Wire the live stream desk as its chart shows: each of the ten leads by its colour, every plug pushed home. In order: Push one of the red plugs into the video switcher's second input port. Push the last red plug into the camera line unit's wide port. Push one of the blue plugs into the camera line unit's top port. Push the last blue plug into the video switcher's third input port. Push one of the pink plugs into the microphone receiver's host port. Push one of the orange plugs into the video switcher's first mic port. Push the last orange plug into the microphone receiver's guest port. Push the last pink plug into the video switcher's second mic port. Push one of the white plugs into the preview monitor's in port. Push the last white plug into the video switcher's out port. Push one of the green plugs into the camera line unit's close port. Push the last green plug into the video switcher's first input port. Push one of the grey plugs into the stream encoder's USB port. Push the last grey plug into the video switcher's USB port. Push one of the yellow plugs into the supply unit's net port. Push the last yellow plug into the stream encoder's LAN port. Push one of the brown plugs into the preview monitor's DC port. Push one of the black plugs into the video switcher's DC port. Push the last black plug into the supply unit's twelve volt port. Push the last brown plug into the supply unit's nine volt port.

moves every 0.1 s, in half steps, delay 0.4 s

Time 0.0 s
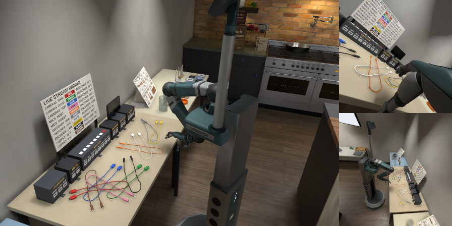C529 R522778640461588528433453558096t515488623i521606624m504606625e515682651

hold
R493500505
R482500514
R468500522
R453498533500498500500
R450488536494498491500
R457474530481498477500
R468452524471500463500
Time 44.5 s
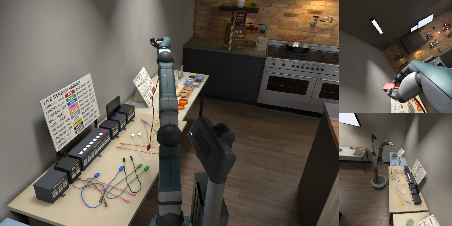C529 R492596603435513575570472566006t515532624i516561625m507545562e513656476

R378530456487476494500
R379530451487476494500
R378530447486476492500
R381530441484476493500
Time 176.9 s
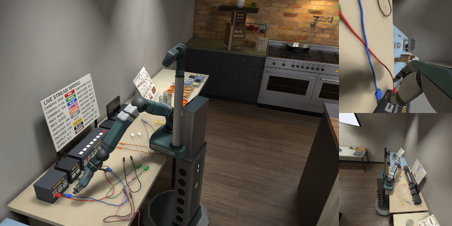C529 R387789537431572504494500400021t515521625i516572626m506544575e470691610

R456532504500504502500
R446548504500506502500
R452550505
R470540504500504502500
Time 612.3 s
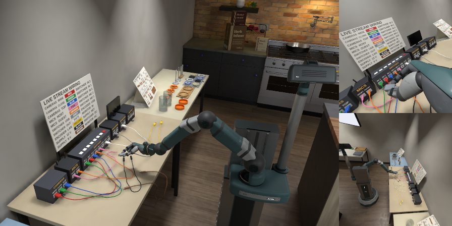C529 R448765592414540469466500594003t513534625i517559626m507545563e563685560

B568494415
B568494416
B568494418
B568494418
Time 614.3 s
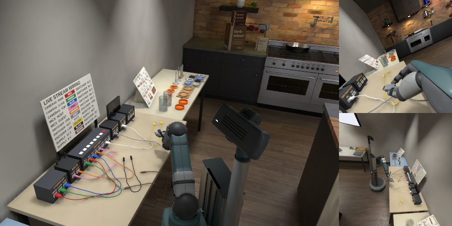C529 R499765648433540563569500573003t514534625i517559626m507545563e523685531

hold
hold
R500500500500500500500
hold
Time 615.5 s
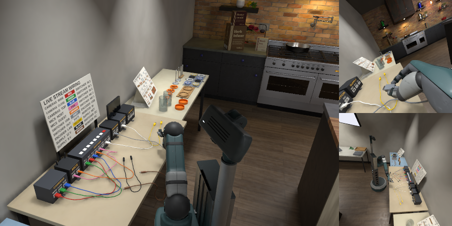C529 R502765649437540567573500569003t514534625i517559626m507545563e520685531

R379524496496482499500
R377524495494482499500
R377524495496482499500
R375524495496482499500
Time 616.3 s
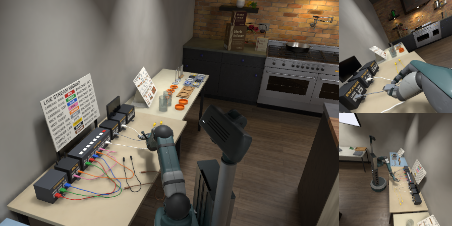C529 R466773647426543552559504581003t514534625i517559626m507545563e505692533

R381528496496486499500
R394532497496488499500
R423542500498490500500
R450548503500494500500
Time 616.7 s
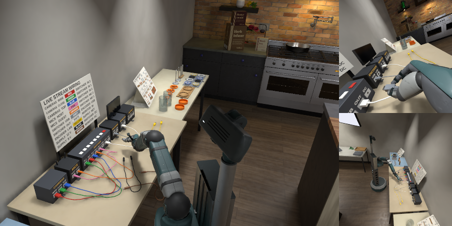C529 R439779646421546540548506588003t514534625i517559626m507545563e495702534

R472544503
R487532505
R496516503500500500500
hold
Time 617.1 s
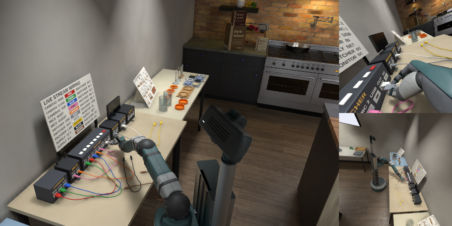C529 R417786645418548531539509592003t514534625i517559626m507545563e485716535

hold
R489498504
R475498509498498500500
R475500509
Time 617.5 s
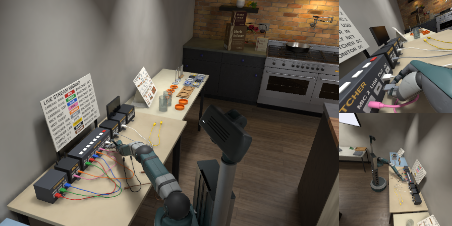C529 R413793646417548529538509592003t514534625i517559626m507545563e483725536

R483500505
R488498502504498501500
R490500500506498499500
R488500500508496499500
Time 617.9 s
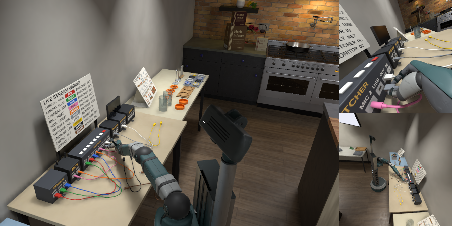C529 R410793647417548529537509592003t514534625i517559626m507545563e483728536

R490500500508496499500
R490500500496500501500
R488502500485504505500
R487502498479506506500
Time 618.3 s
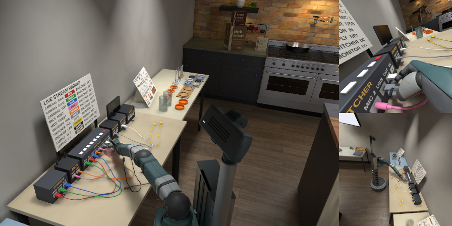C529 R408793648417547528536508593003t514534625i517559626m507545563e482732536

R487502498481506506500
R488500500494502501500
R486502501508496499500
R484504501514494497500
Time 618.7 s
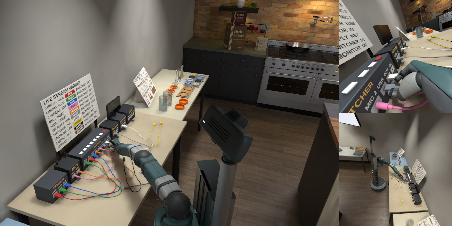C529 R407793648416547528536510593003t513534624i517559626m507545563e482733536

R480504500512494498500
R480502500508496499500
R482500501t506529488i505471486
hold
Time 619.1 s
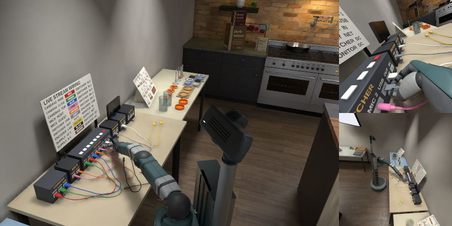C529 R407793648416548527538516591003t512534624i517559626m507545563e482733536

hold
hold
R494502501500500500500t503515496i503485495
R504502499t500501500i500500501
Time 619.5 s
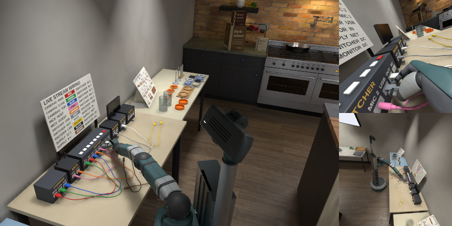C529 R405793648416547527536510593003t512534624i516559626m507545563e481736536

R504502499t500498500i500502500
R500502500500500500500t500496499i499504499
Rt501492500i499509499m500500502
R502498500t502492499i499508498m500497504
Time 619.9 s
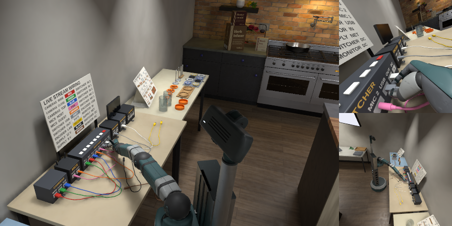C529 R406793648416547527536510593004t512533625i516559626m507545563e481735536

R508486499t503496500i500505499m500499507
R514474499500502500500t502500500i500504500m500500504
R518460497m500500503
R523446492i500499500m500500502
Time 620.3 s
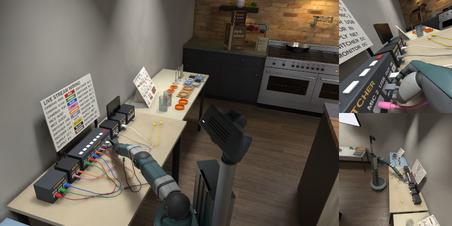C529 R406793648416547527536510593011t512528624i515564626m507545564e481734536

R538446485504500491500i500498500
R557454479509496482500m500500502
R580468473513492469500m500500502
R599478465516488456500m500500502
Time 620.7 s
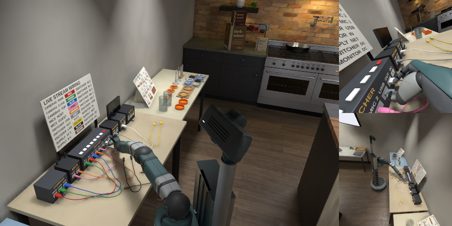C529 R409786648417547529537510592015t514526624i515569625m507543569e482726536

R609484461519484450500m499500502
R613486461519484448500m499500502
R615488460517484448500
R613490461514484446500m500501502
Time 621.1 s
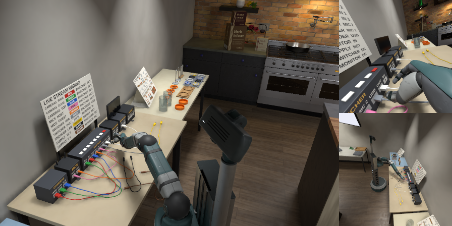C529 R424778643424558530534497594014t514526624i515567625m507543571e488706533

R611490461514484446500
R613490461512484447500
R613490461510484447500
R615490460510484445500
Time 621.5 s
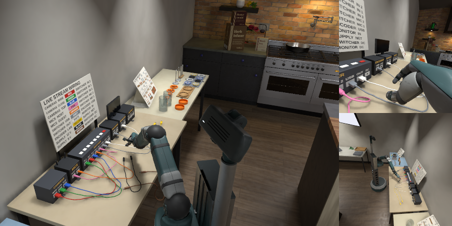C529 R449776634447579532517473595013t514526624i515567625m506543573e498689528

R613490463508484446500
R609492463507486450500
R586494472503488461500
R561496480501492471500
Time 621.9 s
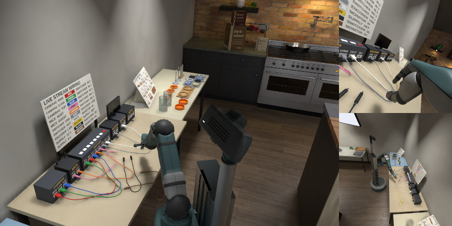C529 R474774626476590536494462592014t514526624i515567625m506544574e507677522

R535500491501496484500
hold
hold
hold
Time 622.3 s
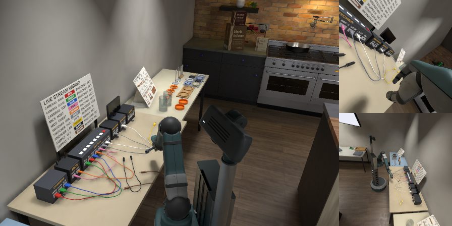C529 R495772619503592539472463589014t514526624i515567625m506544574e515669515

B500500501
B500500506
B499500516
B499500529
R498500498 B499500540
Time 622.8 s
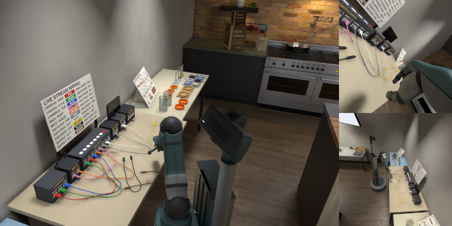C529 R498772618506592539470464588014t514526624i515567625m506544574e516668514

B499500550
B498500559
R500498500 B498500566
R500498500500500500500 B497500571
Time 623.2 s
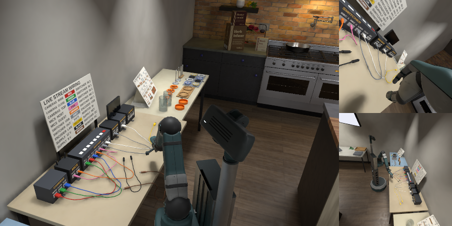C529 R491772616504592539466464587014t514526624i515567625m506544574e514669513

B497500576
B498500578
R500500498 B498500578
R498500498 B497500577
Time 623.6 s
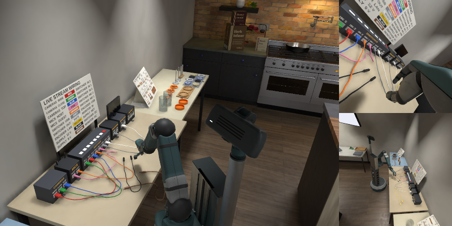C529 R467772606498592540451464580014t514526624i515567625m506544574e507668508

B497500574
B498500568
B499500561
B499500553
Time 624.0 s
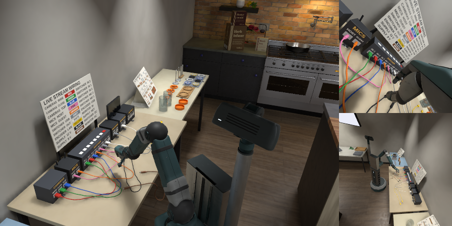C529 R437772585489592538434464566014t514526624i515567625m506544574e499668500

R500500500 B498500544
R502500502 B499500533
B499500522
B500500510
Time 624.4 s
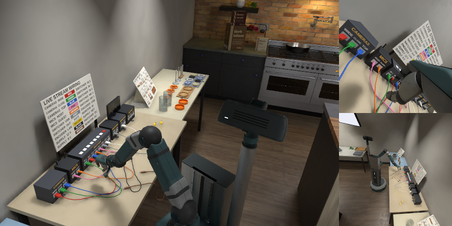C529 R415772562481592535422464551014t514526624i515567625m506544574e493668491

R500500502 B496500506
B488500512
B477499524
R502500502 B466499536
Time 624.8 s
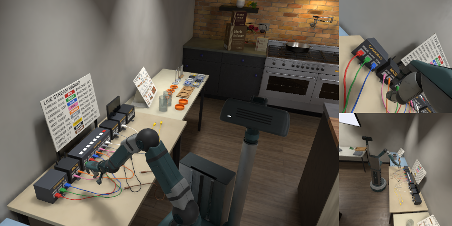C529 R406772549477592533417464543014t514526624i515567625m506544574e491668486

R500500498 B457498544
B449498553
B443497560
B438496567
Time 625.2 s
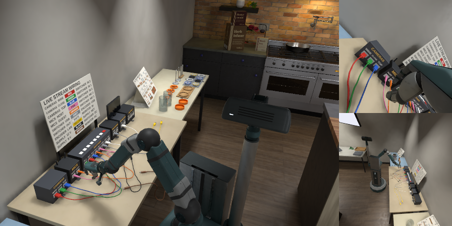C529 R406772547476592532415464539014t514526624i515567625m506544574e493668488

R500500500 B435496570
B433496571
B432495572
B434495571
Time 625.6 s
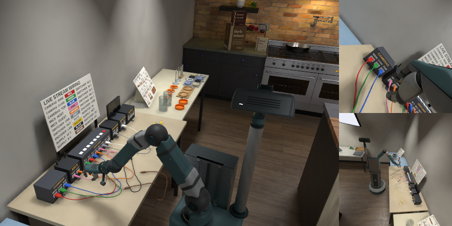C529 R406772542471592527410464525014t514526624i515567625m506544574e502668498

B438496564
B444497558
B450497552
B458498545
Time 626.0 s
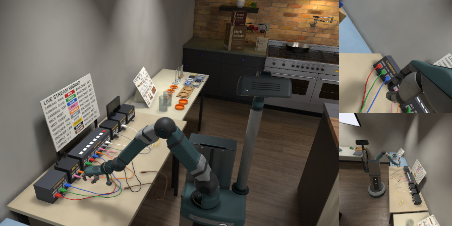C529 R407772536466592520407464505014t514526624i515567625m506544574e510668514

B467498534
R500500498 B478499523
R500500498 B488499511
R500500500 B495499501
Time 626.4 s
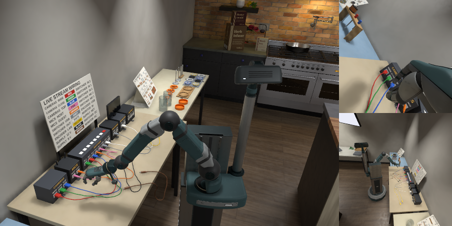C529 R409772532463592514407464488014t514526624i515567625m506544574e514668529

R500500500 B496499492
B491499481
B485500469
R499500504 B480500456
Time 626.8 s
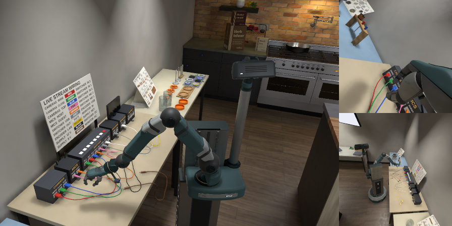C529 R410772531462592511409464481014t514526624i515567625m506544574e515668535

R499500504 B476501446
B472501436
R500498502500500500500 B468502428
B465502423
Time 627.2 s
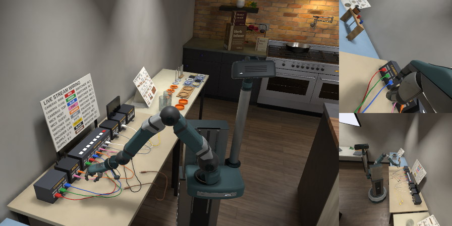C529 R409772542463592513408464486014t514526624i515567625m506544574e514668542

B464503419
R502500500 B463503416
B462503416
B462503417
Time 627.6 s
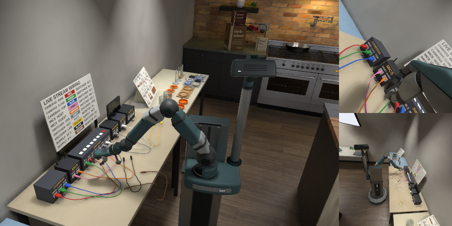C529 R410772582465592520407464502014t514526624i515567625m506544574e514669563

B463503419
B466503425
B468503431
B472503439
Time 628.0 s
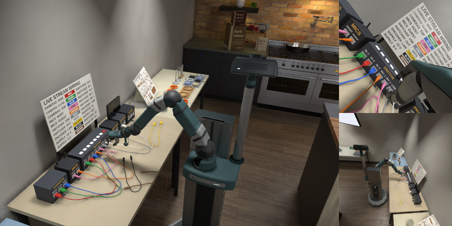C529 R422772634471592527410464524014t514526624i515567625m506544574e519668591

R500500500 B475502449
B480502460
R500500498 B485501469
B490501480
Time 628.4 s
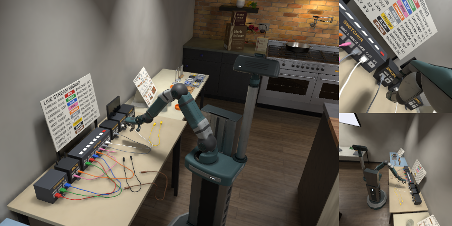C529 R445772679478592533417464543014t514526624i515567625m506544574e529668616

R498498498 B495501491
R498498498
hold
hold
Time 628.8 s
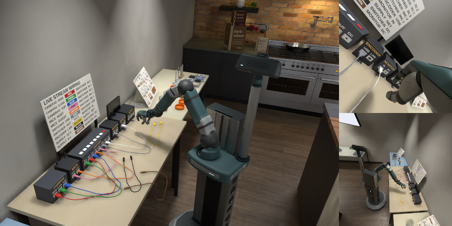C529 R463772703482592535424464554014t514526624i515567625m506544574e538669629

hold
hold
hold
R511510516510494488500t501497500i500503500 B500500500
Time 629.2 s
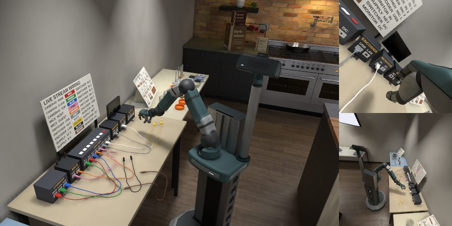C529 R465772706483592536424464555014t514526624i515567625m506544574e539668631

R527522538522486474500
R544538561533478457500
R555550577543470445500t500499500
R558556583542468443500
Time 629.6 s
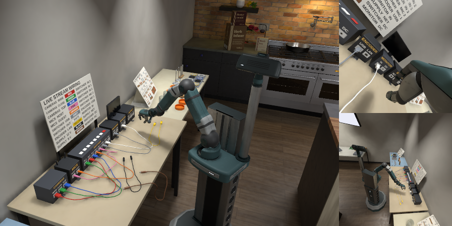C529 R465772706483592536424465554014t514526624i515567625m506544574e539668631

R555558575537472448500
R539548548524480465500
R521534525513490481500
R508516511
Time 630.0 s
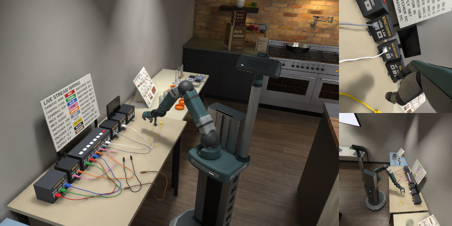C529 R476781721504581558407482531018t515524624i515570625m506544575e539673638

hold
R502500500500500500500
hold
R500502502
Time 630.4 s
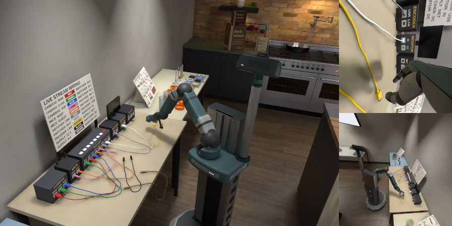C529 R483790730513569571402500518018t515523624i515570625m506544575e537681646

R506514521500502500500
R510530541500506500500
R512544553500506500500
R512550551500506500500
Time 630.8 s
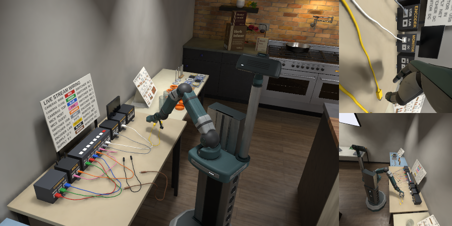C529 R483790731513569571402500518018t515523624i515570625m506544575e537681646

R508538533
R505524513500502502500
R502512502
hold
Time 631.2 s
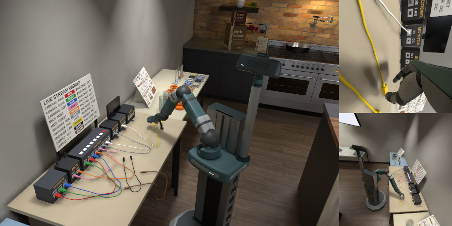C529 R485797739516569570402501521018t515523624i515570625m506544575e536688652

hold
Rt500505500i500496500
hold
Rt500505500i500496500
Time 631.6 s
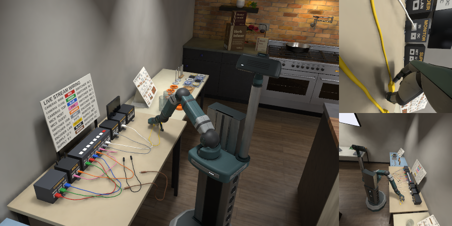C529 R486802742517569570403500523018t515523624i515570625m506544575e536694655

Rt500505500i500496500
Rt500504500i500496500
Rt500504500i500496500
Rt500504500i500495500
Rt500504500i500495500
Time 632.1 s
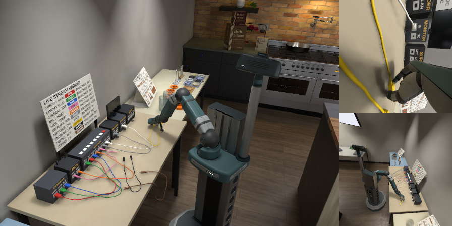C529 R486802742517569570403500523012t515528624i516567625m506544575e536694655

Rt499504500i500495500
Rt500509497i501491497m500500499
Rt502519493i503482493m500500497
Rt503527488i505475488
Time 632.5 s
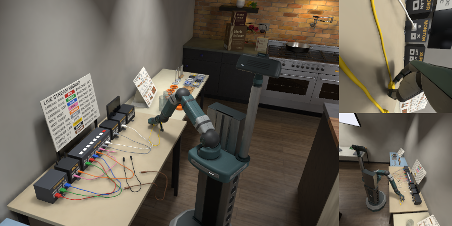C529 R486802742517569570403500523006t515532624i516562625m506544575e536694655

Rt503526489m500500497
Rt503527489i505474488m500500497
Rt503526489m500500497
Rm500500497
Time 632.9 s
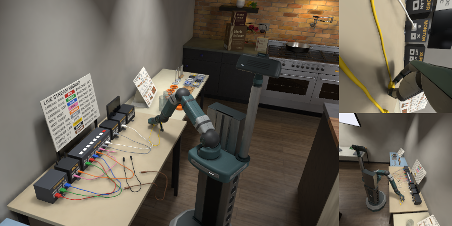C529 R486802742517569570403500523003t515534624i516560625m506544574e536694655

hold
Rm500500497
R500492498
R499480494
R497462486500498500500m500500497
R496442478502496500500
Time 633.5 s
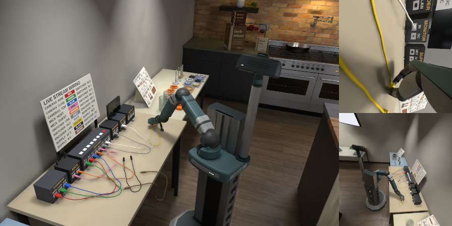C529 R486802742517569570403500523002t515535624i516559625m506544568e536694655

R493420473502496502500
R492402469502496502500m500501498
R492390467502496502500
R491386465502496502500
